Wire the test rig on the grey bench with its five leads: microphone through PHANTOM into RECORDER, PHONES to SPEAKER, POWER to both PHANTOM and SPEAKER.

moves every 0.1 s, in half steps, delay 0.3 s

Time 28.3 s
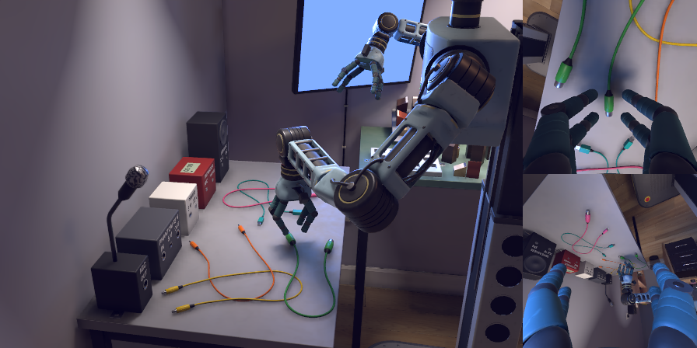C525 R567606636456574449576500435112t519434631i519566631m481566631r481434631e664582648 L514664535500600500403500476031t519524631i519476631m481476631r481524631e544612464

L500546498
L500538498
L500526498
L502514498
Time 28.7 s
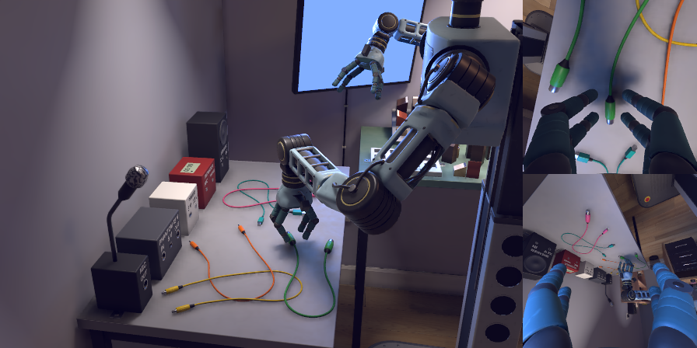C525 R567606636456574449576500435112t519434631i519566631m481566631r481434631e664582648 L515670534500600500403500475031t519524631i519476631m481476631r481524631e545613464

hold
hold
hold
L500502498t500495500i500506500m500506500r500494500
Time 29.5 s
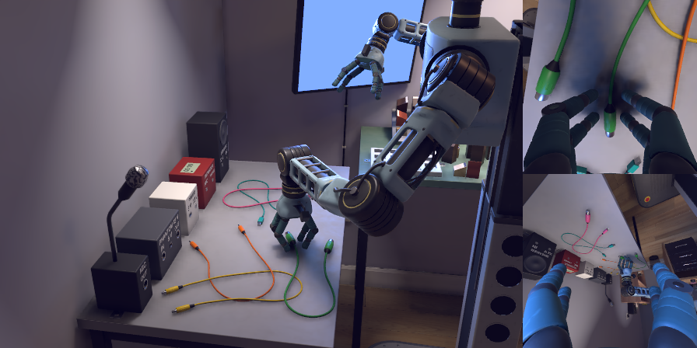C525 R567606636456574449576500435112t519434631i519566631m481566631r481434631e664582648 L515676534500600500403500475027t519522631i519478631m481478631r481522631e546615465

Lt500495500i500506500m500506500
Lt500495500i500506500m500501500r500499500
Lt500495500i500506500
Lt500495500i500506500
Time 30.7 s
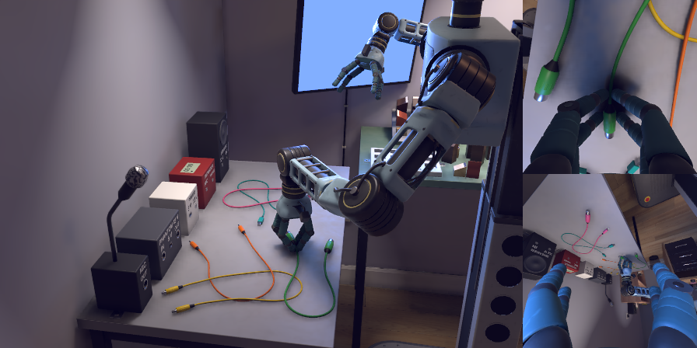C525 R567606636456574449576500435112t519434631i519566631m481566631r481434631e664582648 L515676534500600500403500475002t519509632i519491632m481485631r481515631e546615465

Lt500483491
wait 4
L500490498t500477486i500534477m500533480r500467480
L500472498t500474484i500538472m500537476r500463476
L500440498t500473483i500539471m500537475r500463475
L500412496500496500500
L489390485500486498500
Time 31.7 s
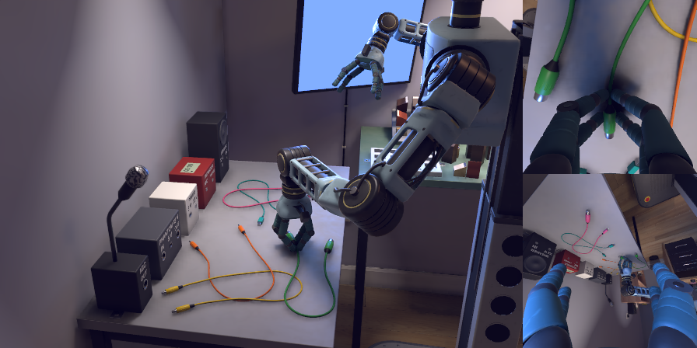C525 R567606636456574449576500435112t519434631i519566631m481566631r481434631e664582648 L515675534500600500403500475001t519508632i519492632m481486631r481514631e546614465

L475382469503474492500
L451392447505454486500
L437410431508440481500e484460464
L440440436508442483500e488460463
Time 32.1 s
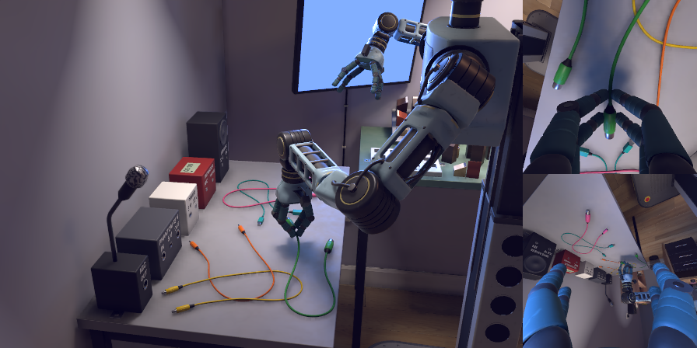C525 R567606636456574449576500435112t519434631i519566631m481566631r481434631e664582648 L514661533500600500404500471000t519508631i519492632m481486631r481514631e543610462

L455466449507456487500e493468469
L475486471505474492500
L489494485
L498498496
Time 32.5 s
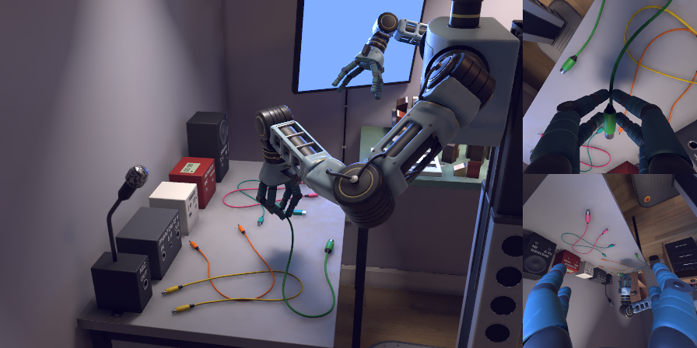C525 R567606636456574449576500435112t519434631i519566631m481566631r481434631e664582648 L505647523509599506418511443000t519508631i519492632m481486631r481514631e541604456

hold
hold
hold
B506506501
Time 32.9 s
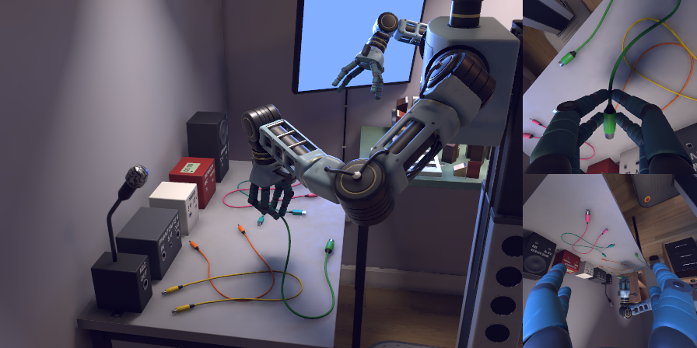C525 R567606636456574449576500435112t519434631i519566631m481566631r481434631e664582648 L502646521511599509423514437000t519508631i519492632m481486631r481514631e541603455

B517516503
B528527506
B536535508
B540540508
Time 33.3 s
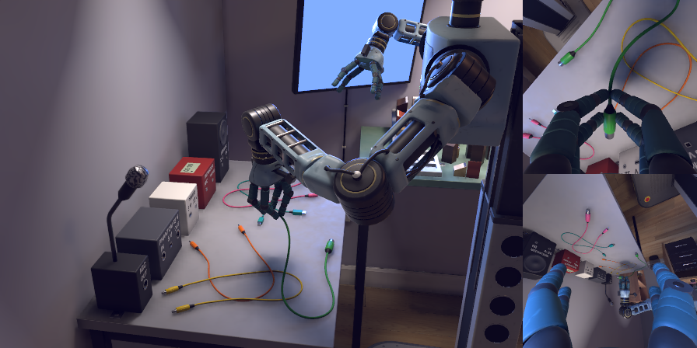C525 R566606635456574449576501435112t519434631i519566631m481566631r481434631e663582648 L501645520510599508423513437000t519508631i519492632m481486631r481514631e540603455

B540540508
B536536507
B529529506
B519519504
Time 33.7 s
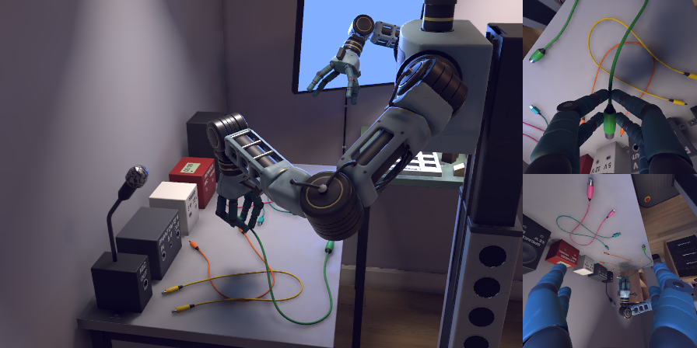C525 R544606622457574448577500437112t519434631i519566631m481566631r481434631e644582639 L482646505511599509425514436000t519508631i519492632m481486631r481514631e526603443

hold
R510500505
hold
hold
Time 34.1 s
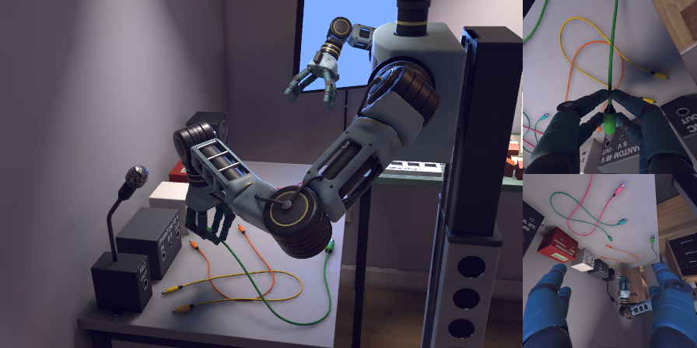C525 R529606612458575448578500438112t519434631i519566631m481566631r481434631e628582629 L469646495511599509426514434000t519508631i519492632m481486631r481514631e512603432

hold
hold
hold
hold
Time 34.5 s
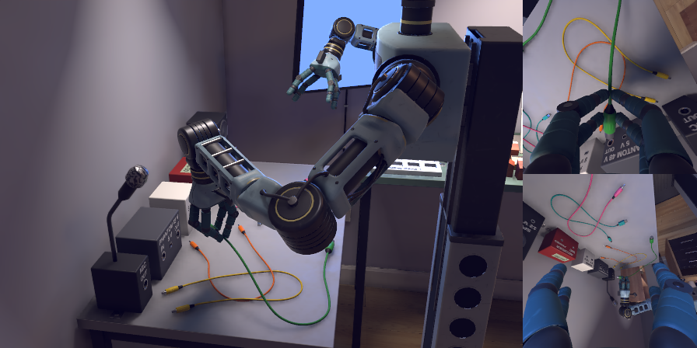C525 R531606613458574448578500438112t519434631i519566631m481566631r481434631e627582629 L471646496510599509426514434000t519508631i519492632m481486631r481514631e512603432

hold
hold
hold
L500500496500498500500
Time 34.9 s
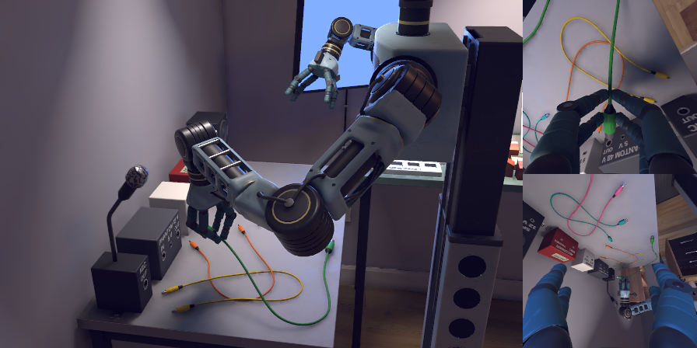C525 R531606613458574448578500438112t519434631i519566631m481566631r481434631e627582629 L470646496510599509426514434000t519508631i519492632m481486631r481514631e512603432

L495506485502488498500
L489516469507474495500
L474534437513450489500
L459552411520430486500
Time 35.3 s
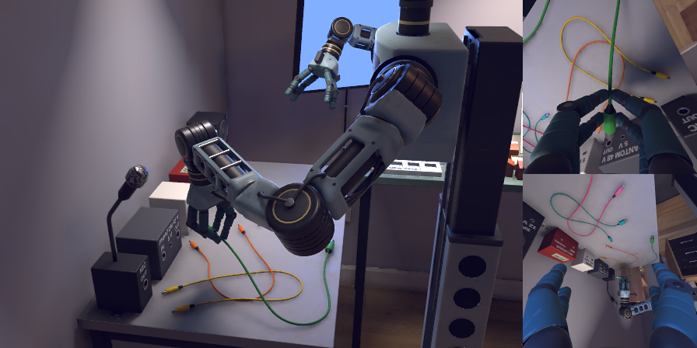C525 R530606613458574448578500438112t519434631i519566631m481566631r481434631e627582629 L470646496511599509427514433000t519508631i519492632m481486631r481514631e512603432

L440572399524418486500
L429582406523420490500
L432576433517440494500
L448560459510462497500
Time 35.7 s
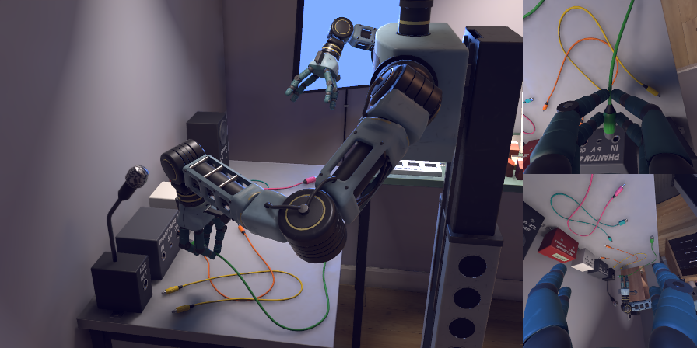C525 R531606613458574448578500438112t519434631i519566631m481566631r481434631e627582629 L465652486513597520450524417000t519508631i519492632m481486631r481514631e516604427

L470534483504482500500
hold
hold
hold
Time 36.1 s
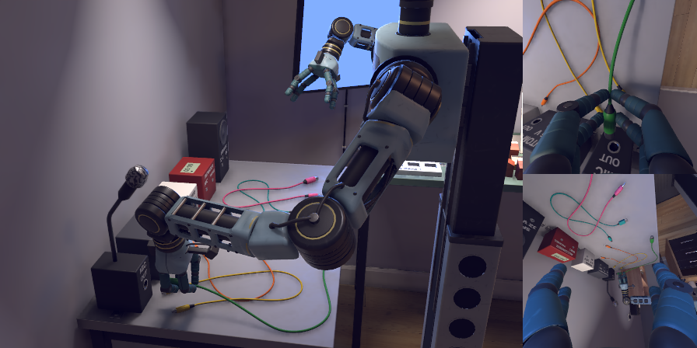C525 R530606613458574448578500438112t519434631i519566631m481566631r481434631e627582629 L455664475509594534481535408000t519508631i519492632m481486631r481514631e520605425

hold
hold
hold
hold
L500498500
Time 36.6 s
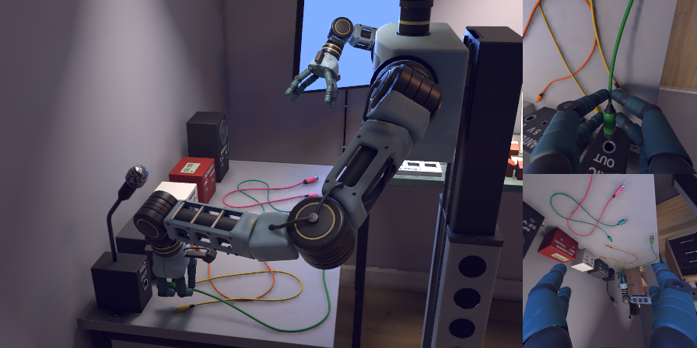C525 R531606613458574448578500438112t519434631i519566631m481566631r481434631e627582629 L454665475507594533482534408000t519508631i519492632m481486631r481514631e520606426

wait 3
L500500502
L496500504500498500500
L489500505
L485500505500498498500
L481500504
L479498504
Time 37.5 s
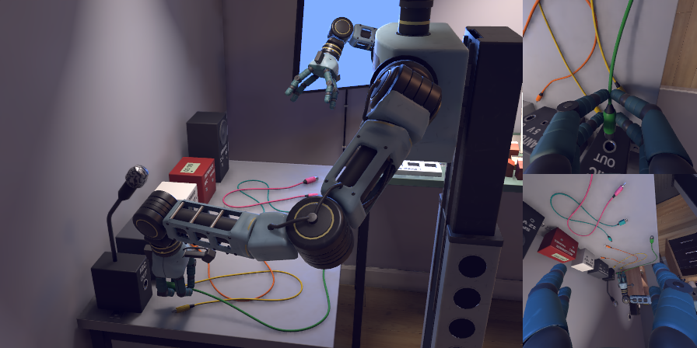C525 R531606613458574448578500438112t519434631i519566631m481566631r481434631e627582629 L453665475507594533483534408000t519508631i519492632m481486631r481514631e519606426

L478498504
L478498504
L482498502
L488498501
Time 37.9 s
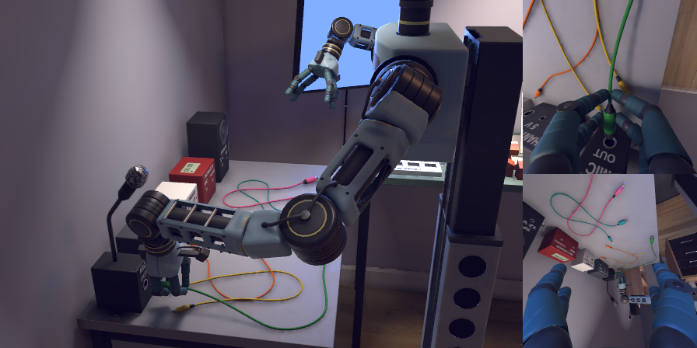C525 R531606613458574448578500438112t519434631i519566631m481566631r481434631e627582629 L449666476508594534484535408000t519508632i519492632m481486631r481514631e516606430

hold
hold
hold
hold
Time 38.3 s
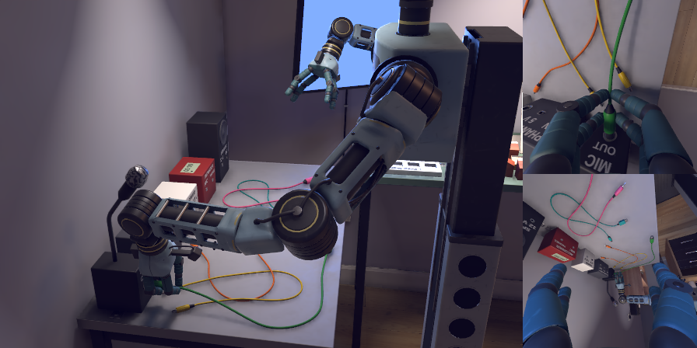C525 R531606613458574448578500438112t519434631i519566631m481566631r481434631e627582629 L446665477508594534484534408000t519508631i519492632m481486631r481514631e514606432

L498500500
L494500501
L490498501
L486498503
L481498504
L479498504500500502500
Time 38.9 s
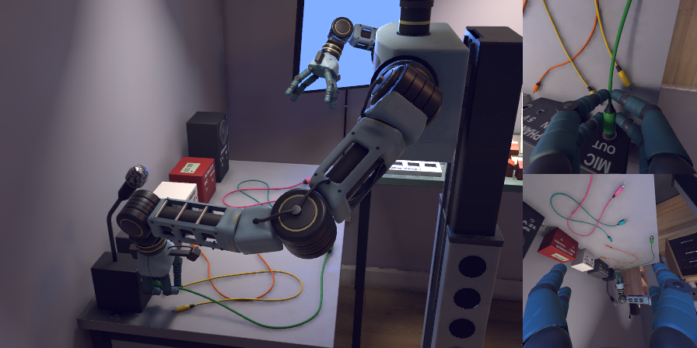C525 R531606613458574448578500438112t519434631i519566631m481566631r481434631e627582629 L446666477508594534484534407000t519508631i519492632m481486631r481514631e513606433

L481498504
L486498503
L486498503
hold
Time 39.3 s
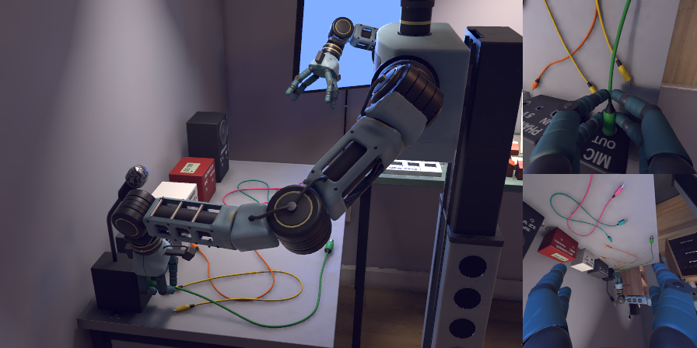C525 R531606613458574448578501438112t519434631i519566631m481566631r481434631e627582629 L444666477508594533484534407000t519508631i519492632m481486631r481514631e511605435

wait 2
L494498501
L502498500
L504498500r500462475
L504498498
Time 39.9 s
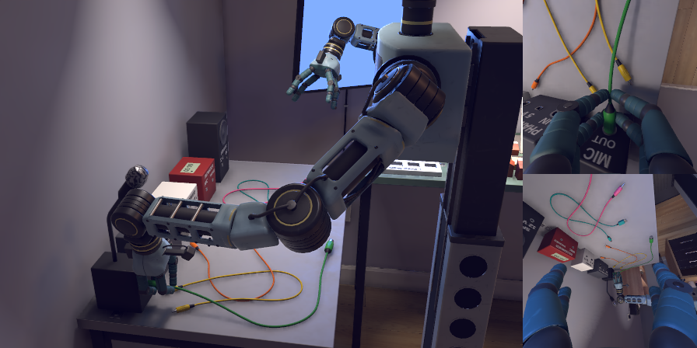C525 R531606613458574448578501438112t519434631i519566631m481566631r481434631e627582629 L444666477508594533484534407000t519508631i519492632m481486631r481514631e511605436

L504498500
hold
hold
L502498500i500538472m500536476r500463475
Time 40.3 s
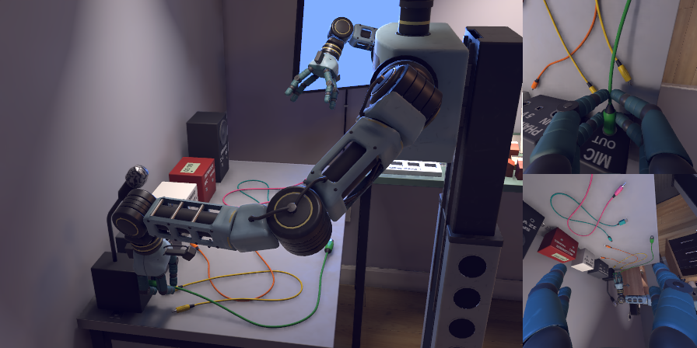C525 R530606613458574448578500438112t519434631i519566631m481566631r481434631e627582629 L444666477508594533484534407000t519508631i519492632m481486631r481514631e512605434

Lt500483489i500528482m500527484r500472484
Lt500501497i500504495m500507496r500492496
Lt500514499i500486499m500492500r500508499
Lt500515500i500483500m500489500r500510500
L504498498t500514501i500482501m500489501r500510500
L508496499t500506501i500491501m500494501r500506501
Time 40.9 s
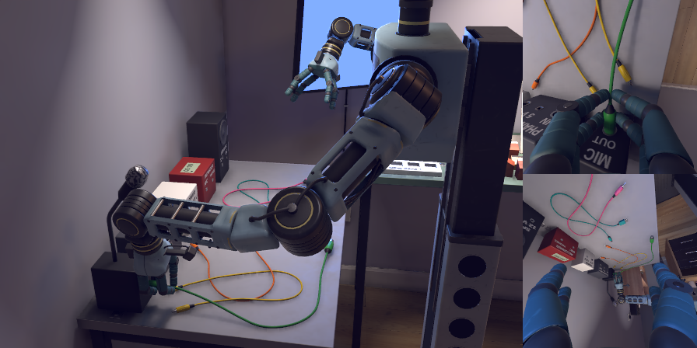C525 R530606613458574448578500438112t519434631i519566631m481566631r481434631e627582629 L444666477507594533484534407001t519510631i519492631m481486631r481515631e512605434

L514488497t500501500i500498500m500498500r500502500
L537468496t500499500
L561450498500502500500m500501500r500499500
L585446513498510500500
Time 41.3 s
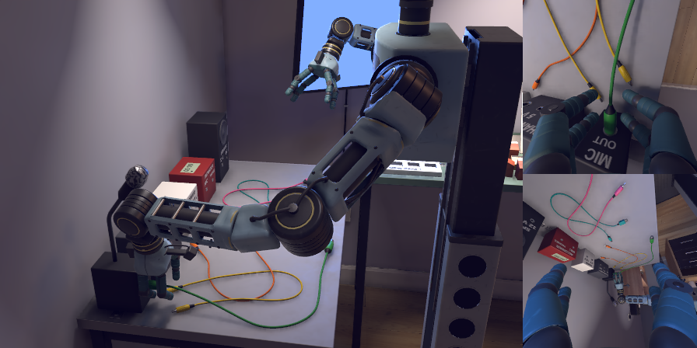C525 R531606613458574448578500438112t519434631i519566631m481566631r481434631e627582629 L444665477507594533484534407033t519525631i519476631m481476631r481524631e512605434

L603456535496522500500
L619474556492544501500
L627488573490562503500
L634496582487578505500
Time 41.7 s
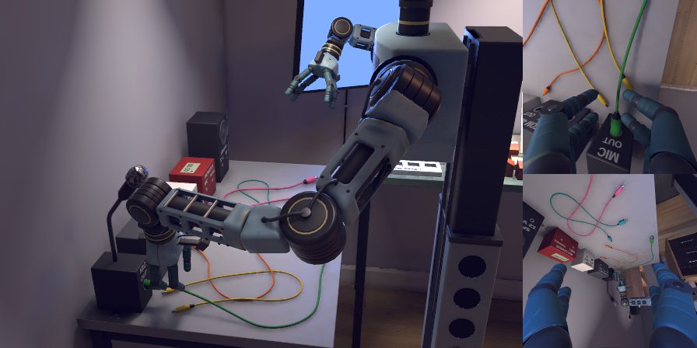C525 R531606613458574448578500438112t519434631i519566631m481566631r481434631e627582629 L453659477507594533482533407032t519524631i519476631m481476631r481524631e518604426

L636498584487584507500
L638498584487586511500
L638498584489588513500
L638500584491588513500
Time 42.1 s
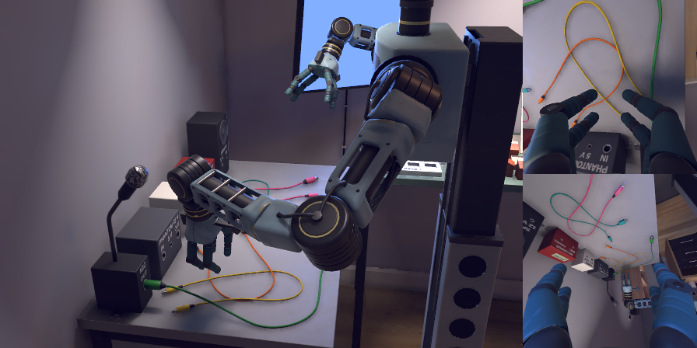C525 R530606613458574448578500438112t519434631i519566631m481566631r481434631e627582629 L476656490514597522449526418032t519524631i519476631m481476631r481524631e521605424

L636500584493588513500
L636498584494588516500
L636498582496586516500e468522579
L637504580498586516500e455508586
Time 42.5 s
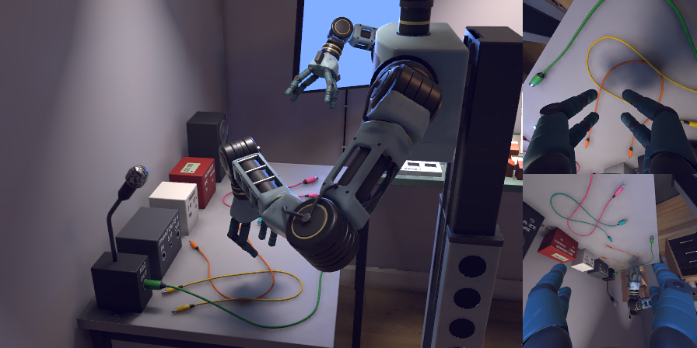C525 R531606613458574448578500438112t519434631i519566631m481566631r481434631e627582629 L499656504514599507413516453032t519524631i519476631m481476631r481524631e519610431

L631516576501582514500e448494595
L608536561503568512500e463498585
L582552545503552508500
L548554525502530504500
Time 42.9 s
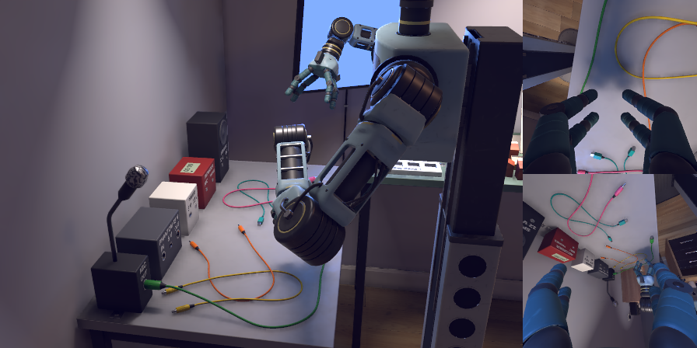C525 R531606613458574448578500438112t519434631i519566631m481566631r481434631e627582629 L519656517507600500400507495032t519524631i519476631m481476631r481524631e515613441

L523544510502516502500
L508526501
hold
hold
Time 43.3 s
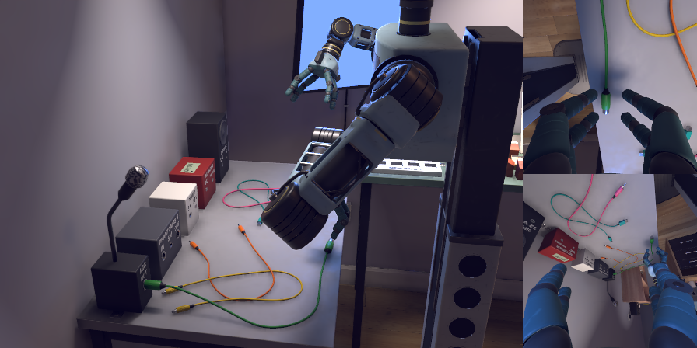C525 R531606613458574448578500438112t519434631i519566631m481566631r481434631e627582629 L534663526500600499404500529032t519524631i519476631m481476631r481524631e511614454

hold
hold
L503504494500496498500
L503512488500494498500
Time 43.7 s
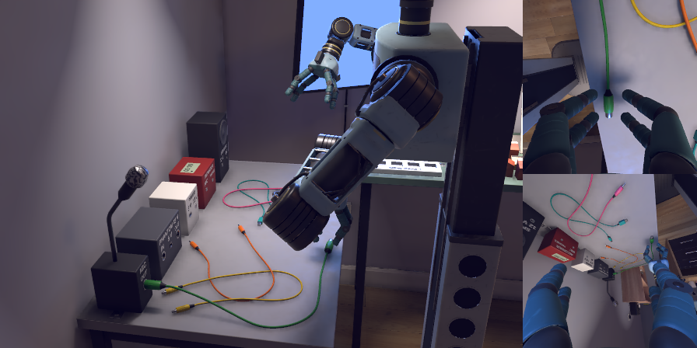C525 R531606613458574448578500438112t519434631i519566631m481566631r481434631e627582629 L535666526500600500405500531032t519524631i519476631m481476631r481524631e511614454

L503522488502494498500
L503532490502496500500
L501538494
L500540498
L502534498
